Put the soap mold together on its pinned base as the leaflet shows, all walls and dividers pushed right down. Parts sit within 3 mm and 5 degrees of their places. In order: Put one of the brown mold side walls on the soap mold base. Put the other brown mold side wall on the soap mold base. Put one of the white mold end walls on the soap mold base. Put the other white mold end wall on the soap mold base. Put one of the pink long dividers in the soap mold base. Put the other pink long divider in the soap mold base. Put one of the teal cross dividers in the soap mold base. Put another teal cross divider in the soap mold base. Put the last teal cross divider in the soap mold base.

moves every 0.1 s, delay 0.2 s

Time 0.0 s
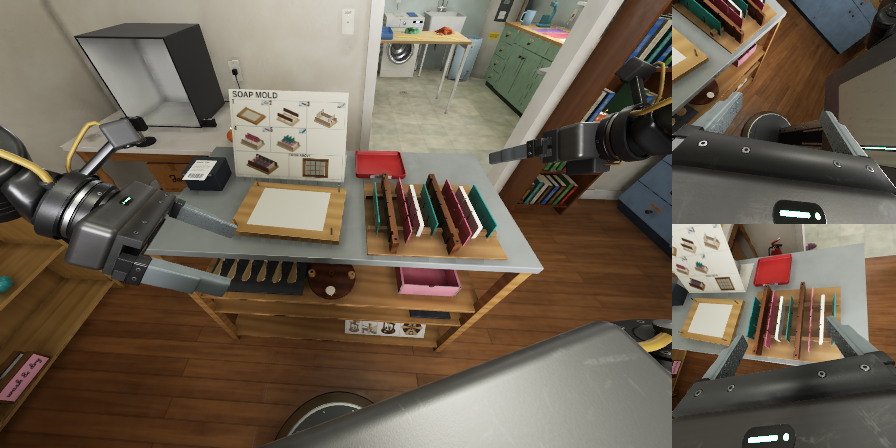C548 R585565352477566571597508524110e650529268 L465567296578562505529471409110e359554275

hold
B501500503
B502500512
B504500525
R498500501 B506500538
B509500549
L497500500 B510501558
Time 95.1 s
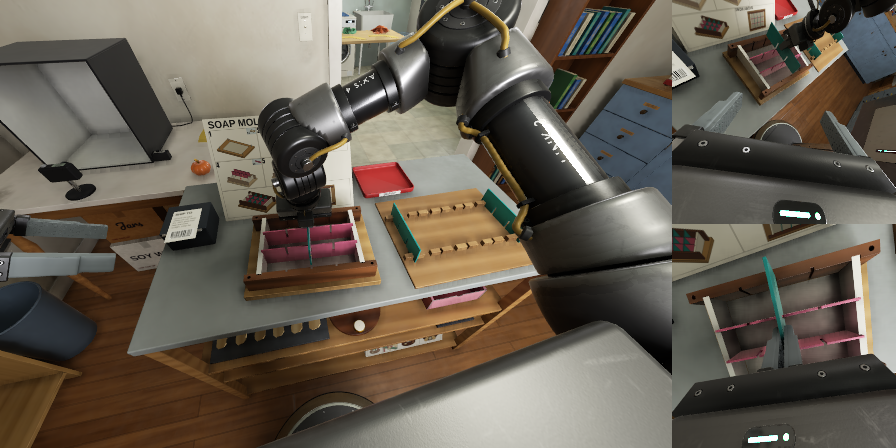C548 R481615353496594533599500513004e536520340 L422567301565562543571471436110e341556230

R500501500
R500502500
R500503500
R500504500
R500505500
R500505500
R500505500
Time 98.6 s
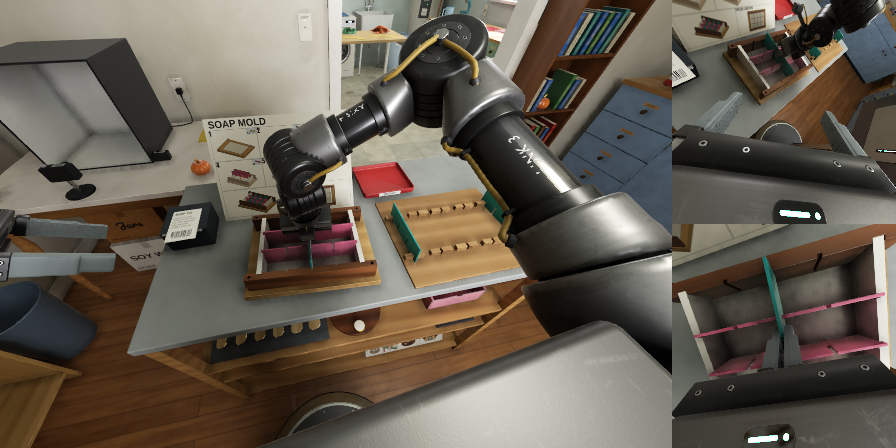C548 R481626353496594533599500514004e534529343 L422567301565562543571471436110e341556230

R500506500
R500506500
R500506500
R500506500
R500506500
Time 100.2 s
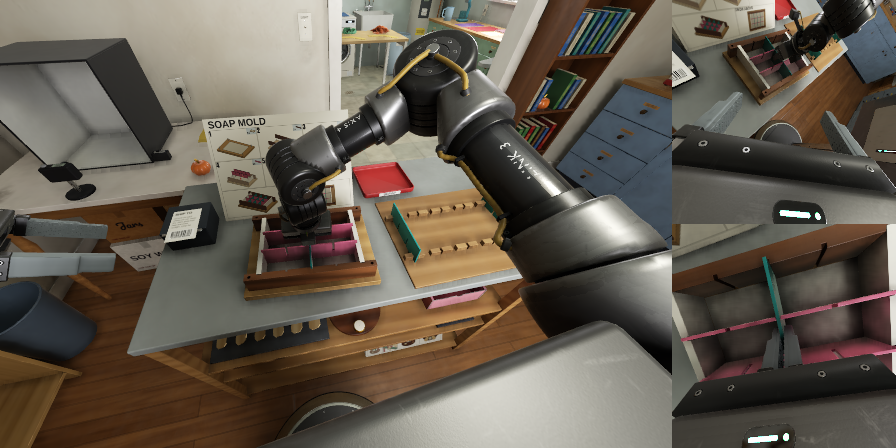C548 R481630353496594533599500514004e533532343 L422567301565562543571471436110e341556230

hold
hold
hold
R501497500
R501492500
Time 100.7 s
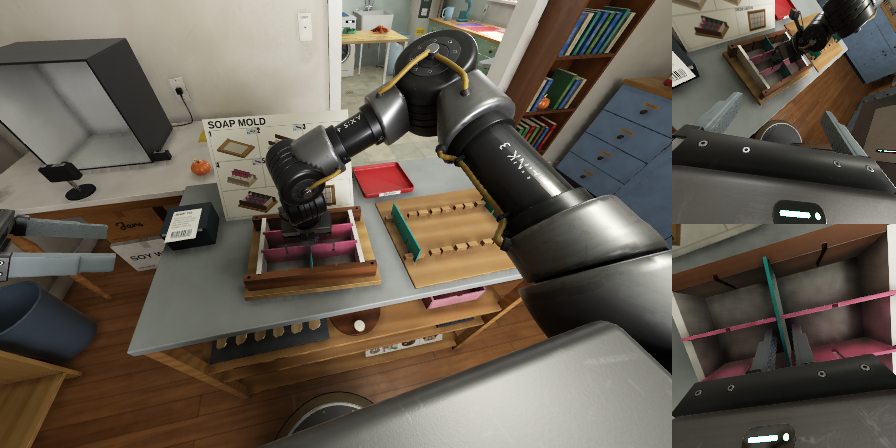C548 R481630353496594533599500514023e533532343 L422567301565562543571471436110e341556230

R500482500
R500470500
R504463501
R512464502
R526472505
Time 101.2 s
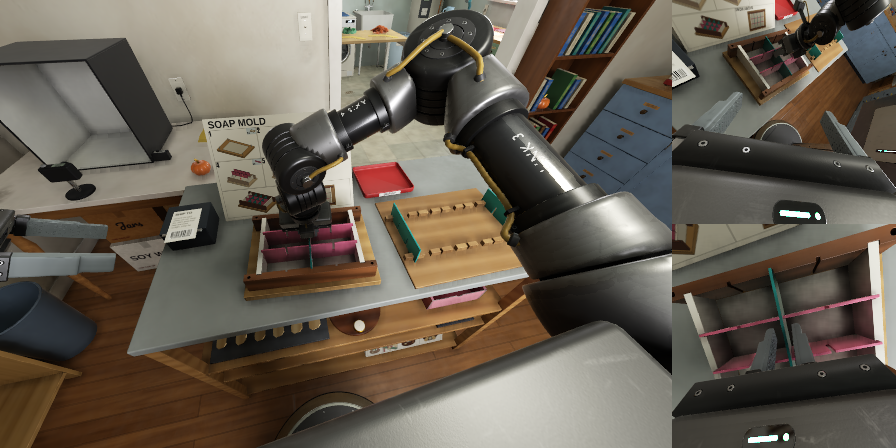C548 R481622353496594533599500514023e534527342 L422567301565562543571471436110e341556230

R542483508499499500500e545484502
R556491512499498500500
R566494514499497500500
R570497514499497500500
R571499513e576504493
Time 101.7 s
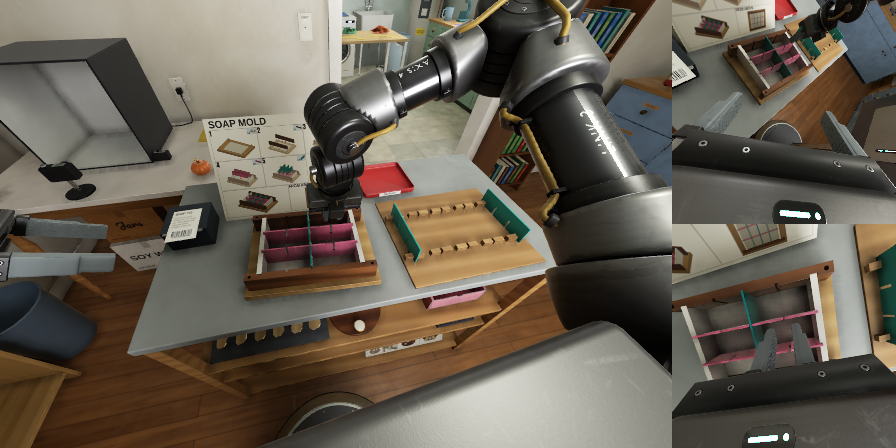C548 R499611357495594533599500516023e553518342 L422567301565562543571471436110e341556230

R570502513500498500500e575508488
R568504513499497500500e572512483
R562508512
R552511510500498499500
R536515507500499499500
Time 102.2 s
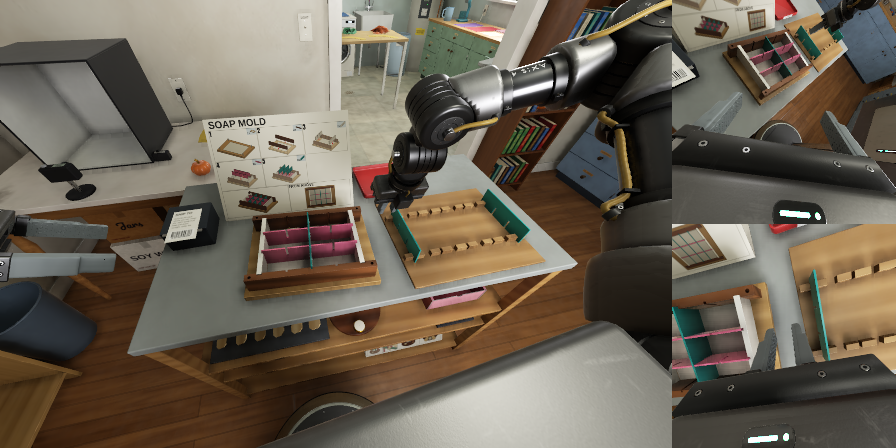C548 R534612364493595531598501520023e592521338 L422568301565562543571471436110e341556230

R520517505
R508515503
R502511501
R500506500
R500504499
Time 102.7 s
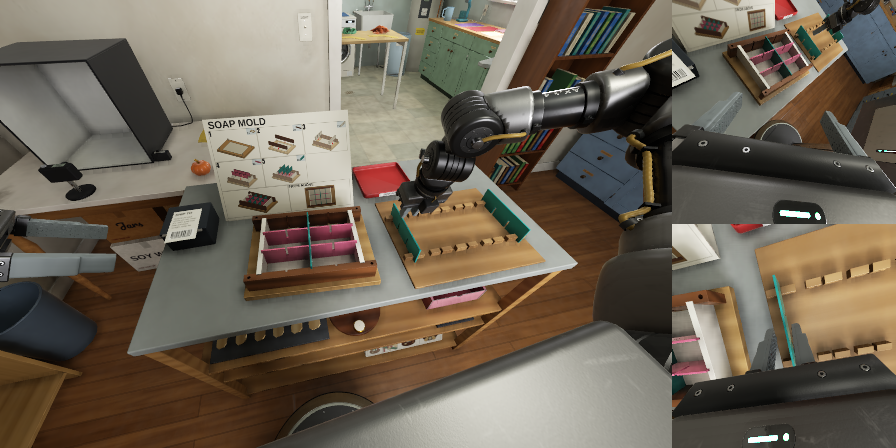C548 R548619367493595531598500521023e607530334 L422568301565562543571471436110e341556230

hold
hold
R500500500
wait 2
R500503500
R500508500
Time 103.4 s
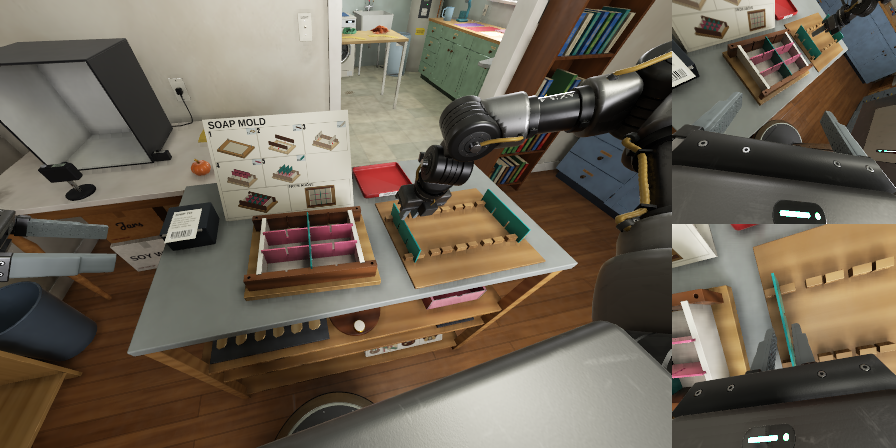C548 R548621367493595531598500521023e607531334 L422568301565562543571471436110e341556230

R500515500
R500521501
R499524501e498512505
R500523500e496512505
R499517500e499508503
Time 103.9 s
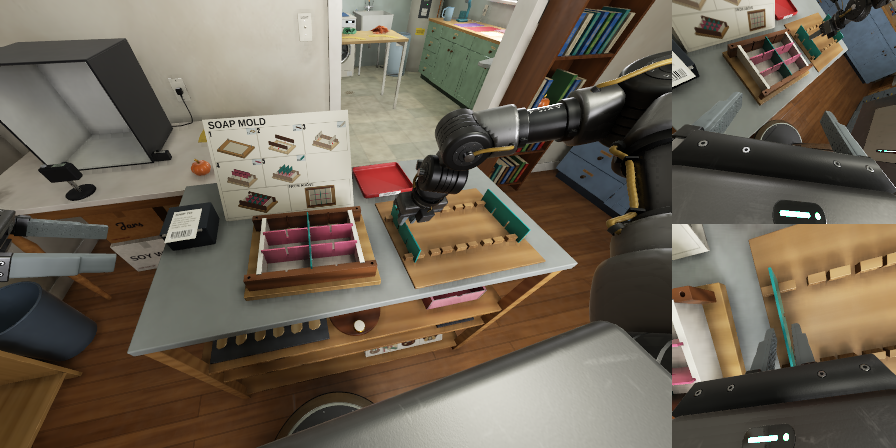C548 R548627367493595531598500521023e607534335 L422568301565562543571471436110e341556230

R500511500
R500505500
hold
hold
R500500500500500501478
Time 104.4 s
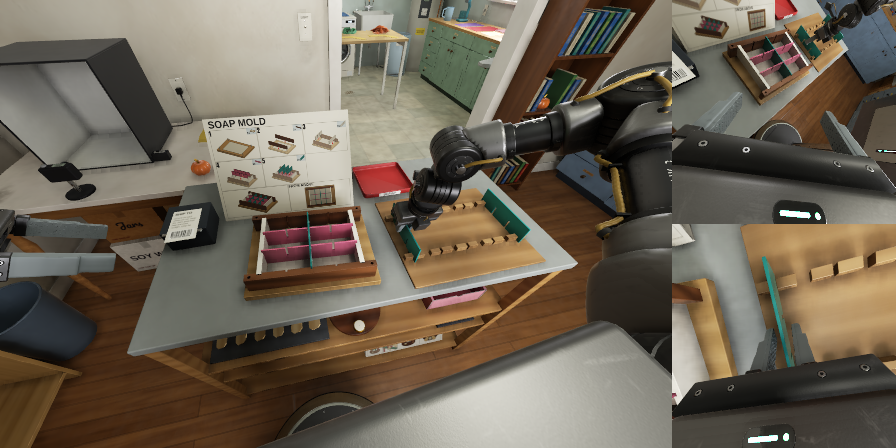C548 R547634367493595531598500521023e605538337 L422567301565562543571471436110e341556230

hold
R500500500500500500500
hold
hold
hold
R500495500
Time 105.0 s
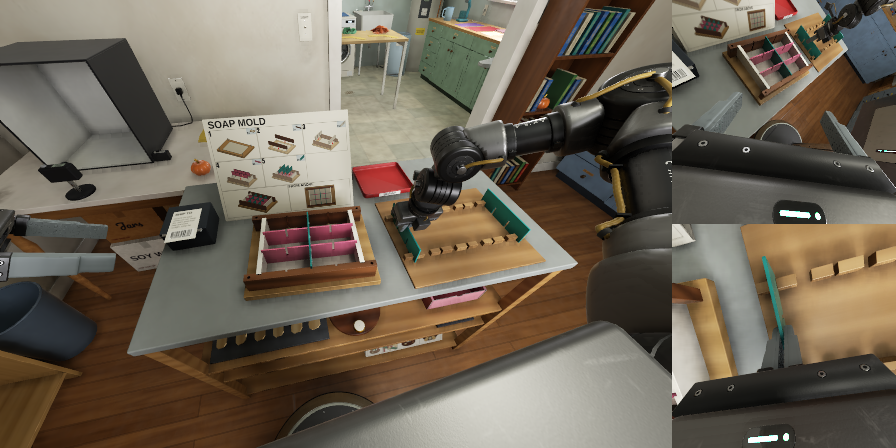C548 R547634367493595531598500521004e605539337 L422567301565563543571471436110e341556230

R500488500
R500477500
R500468499
R500461499
R499458499
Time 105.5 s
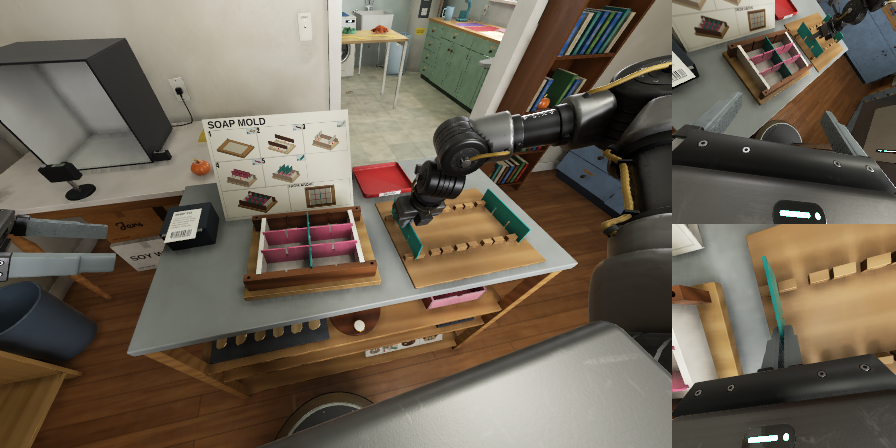C548 R547628367493595531598501521004e606536336 L422567301565563543571471436110e341556230

R493461498e494474494
R484468496e485474499
R470478493500501500500e470477507
R455485490500502500500
R443492487500503500500
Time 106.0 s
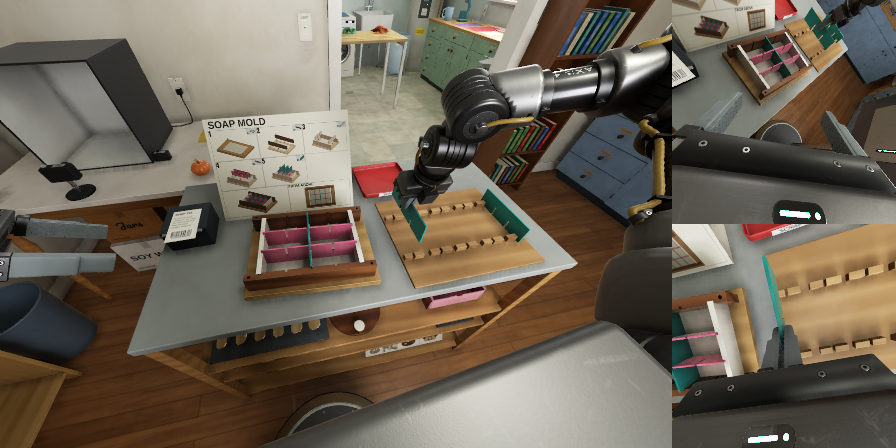C548 R543609366493595531598500521004e605524333 L422567301565563543571471436110e341556230

R436496486500503500500
R433500485500503500500e426488513
R435503485500502500500
R443507486500502500500
R454512488500502500500
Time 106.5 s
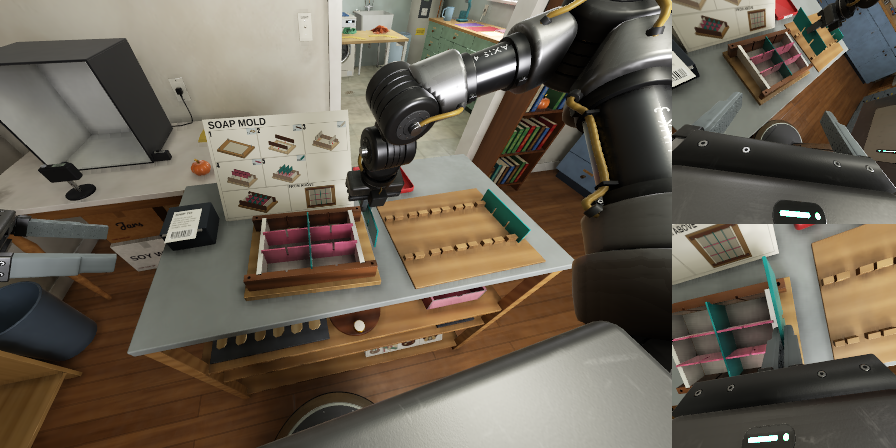C548 R514607359495595531599500516004e576516340 L422568301565563543571471436110e341556230

R469514493
R483514496
R494511499500500501500
R499508499
R501505500
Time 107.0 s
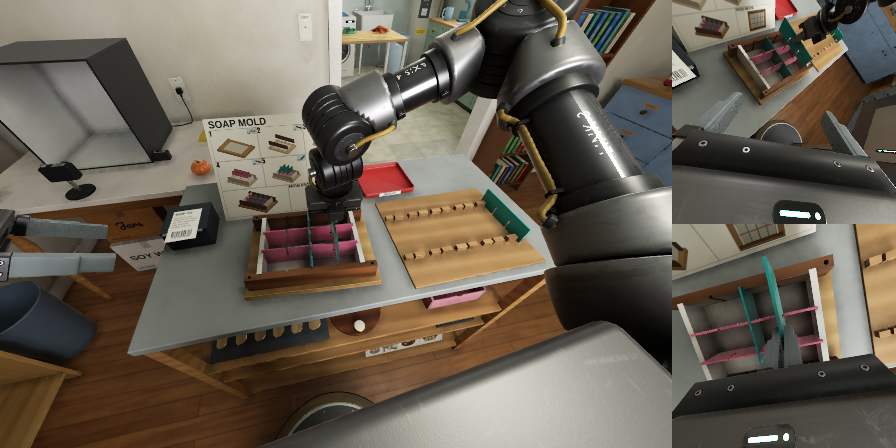C548 R496613355496595531599500514004e552518342 L423567301565562543571471436110e342556230

hold
R500501500
hold
hold
hold
hold
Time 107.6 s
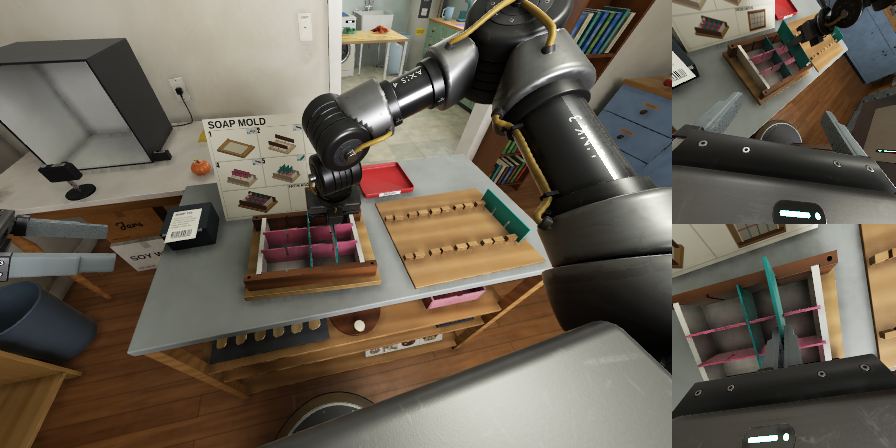C548 R496615355495595532599500514004e551520343 L422567301565562543571471436110e341556230

R500500500
R500501501
R499502501
R500503500
R500503500
R500504500
R500505500
R500506500
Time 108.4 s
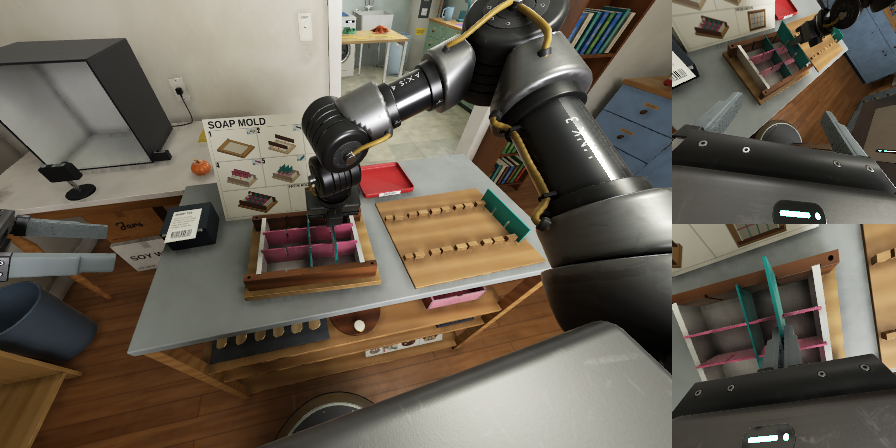C548 R496616355495595532599500514004e551521343 L422567301565562543571471436110e341556230

R500506500
R500506500
R501506500
R500499500
hold
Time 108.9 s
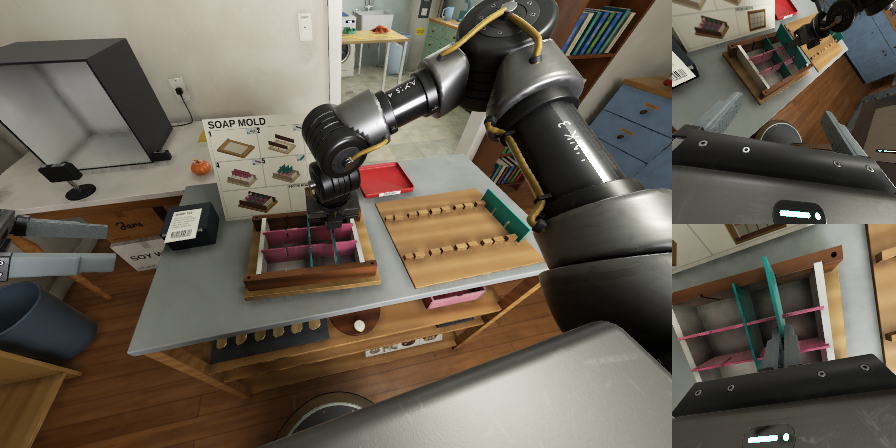C548 R495619355495595532599500514004e550523344 L422567301565562543571471436110e341556230

hold
hold
hold
hold
R501500500
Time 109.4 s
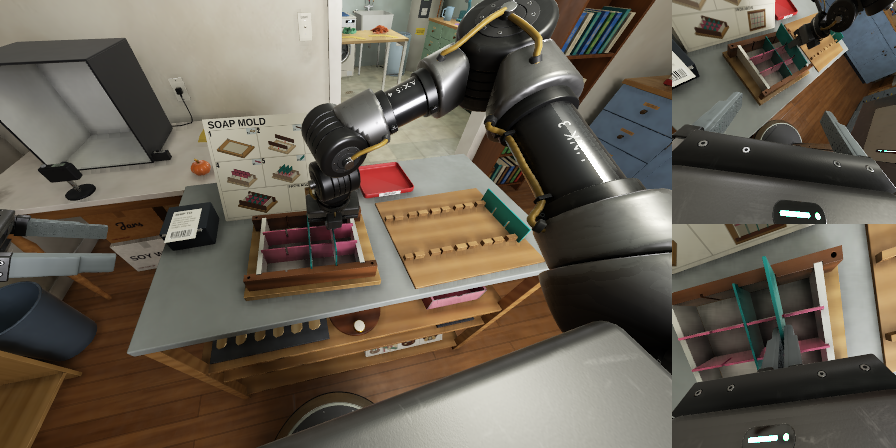C548 R495618355495595531599500514004e550523344 L422567301565563543571471436110e341556230

hold
hold
R500501499
R500504500
R500506500
R500506500
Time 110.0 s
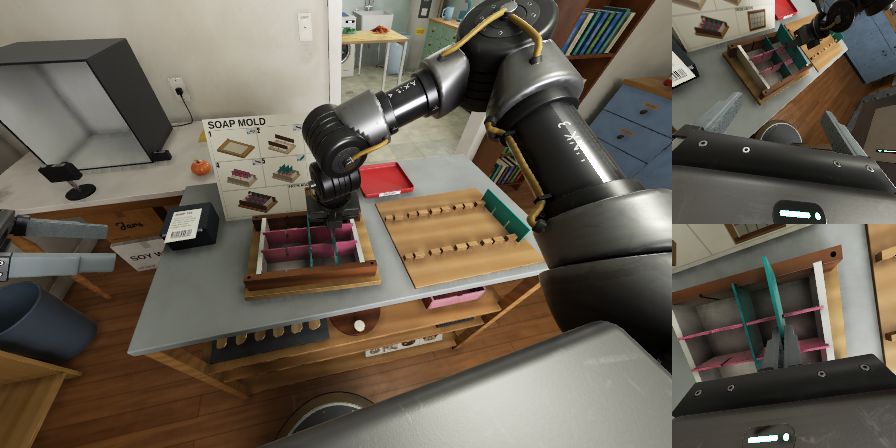C548 R496619355495595532599500514004e551523344 L422567301565562543571471436110e341556230

R500506500
R500506500
R500506500
R500505500
R500506500
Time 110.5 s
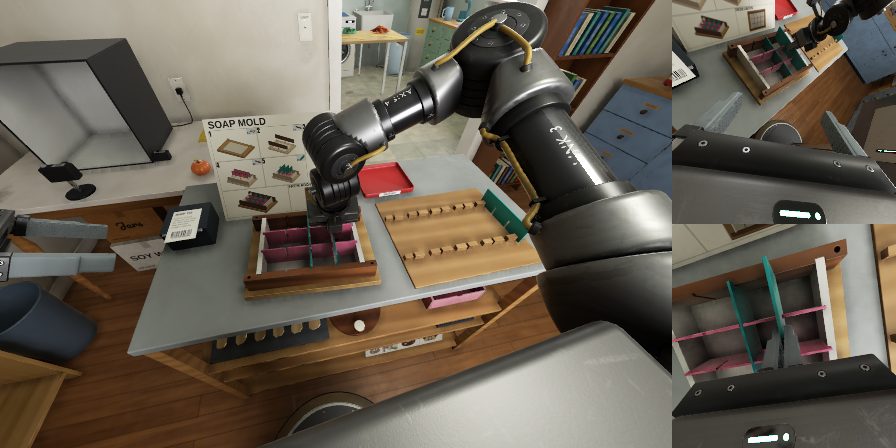C548 R495622355495595532599500514004e550526345 L422567301565562543571471436110e341556230

R500506500
R500506500
R500505500
R501506500
R501506500
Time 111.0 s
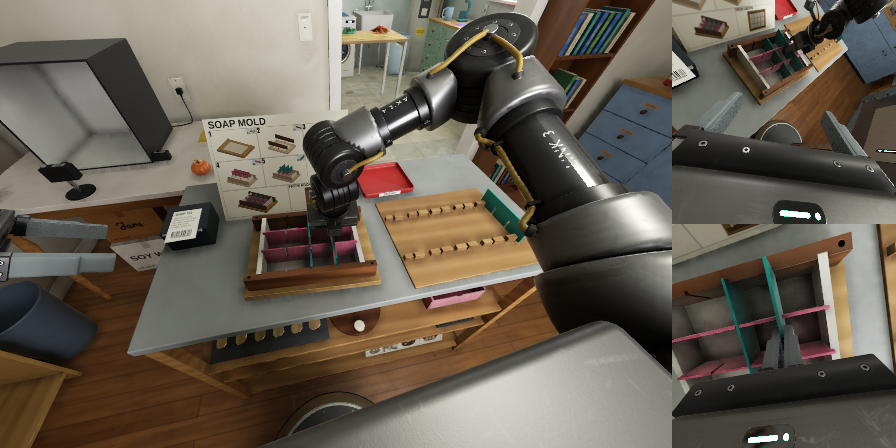C548 R495625355495595531599500514004e549529346 L422567301565562543571471436110e341556230

R500506500
R500506500
R500506500
R500506500
R500506500
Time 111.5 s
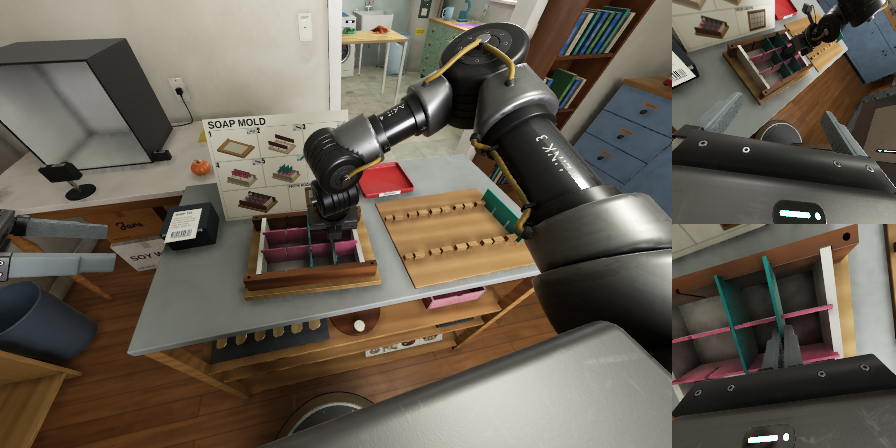C548 R495628355495595532599500514004e549531346 L422567301565562543571471436110e341556230

R501506500
R501506500
R500506500
hold
R500500500
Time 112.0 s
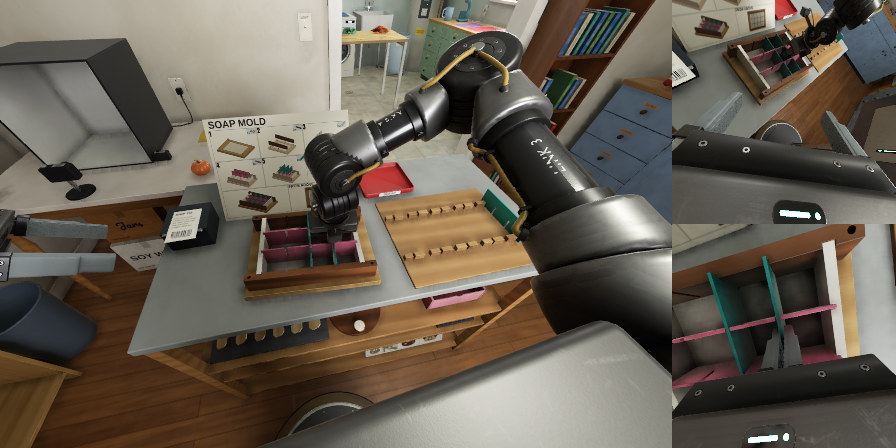C548 R495631355495595531599500514004e549533347 L422567301565562543571471436110e341556230

hold
hold
hold
hold
hold
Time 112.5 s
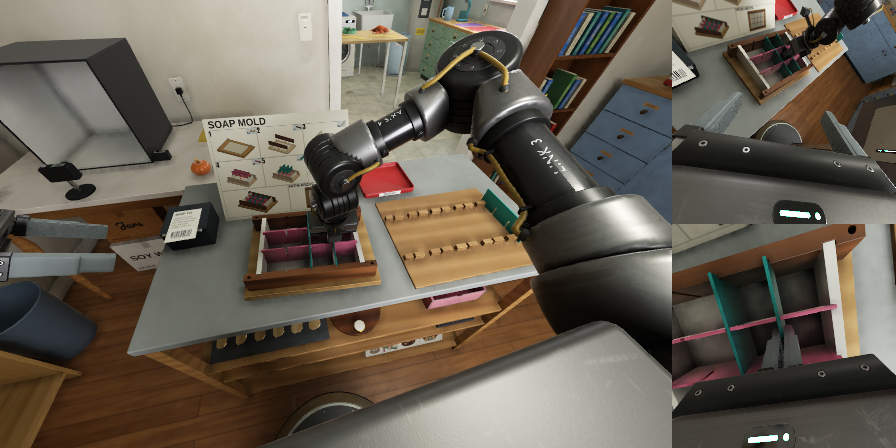C548 R495630355495595531599500514004e549533347 L422567301565562543571471436110e341556230

R500500500501500500519
hold
hold
hold
hold
hold
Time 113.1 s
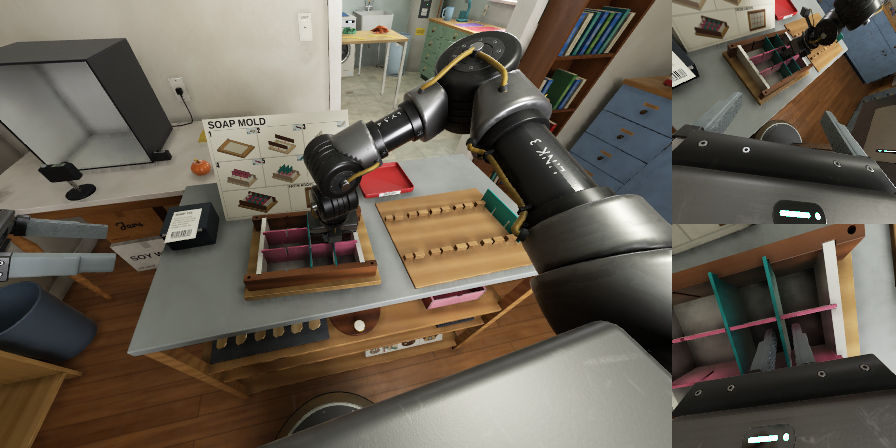C548 R495630355495595532599500514023e548533347 L422567301565562543571471436110e341556230

R501498500
R501493500
R500485500
R500474500
R502466500
R509465501
R520470504
